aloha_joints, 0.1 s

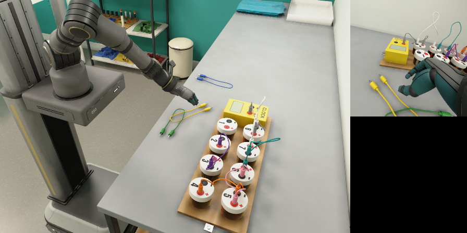R joints 30 47 52 128 36 -39 -13, 486 176 83, 18 49 -85, 94 -35 0, 13, tips 13 21 105, 12 57 106, 6 36 62. Torso joints 581. Base. Camera 768 -670 730, -30 71 -63, 92 38 -1
[0.518, 0.817, 0.915, 2.231, 0.627, -0.673, -0.224, 0.16, 0.013, 0.021, 0.105, 0.012, 0.057, 0.106, 0.006, 0.036, 0.062, 0.581, 0.000, 0.000, 0.000]

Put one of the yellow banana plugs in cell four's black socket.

[0.515, 1.071, 0.937, 2.271, 0.367, -1.015, 0.093, 0.15, 0.012, 0.021, 0.105, 0.012, 0.057, 0.106, 0.006, 0.036, 0.062, 0.581, 0.000, 0.000, 0.000]
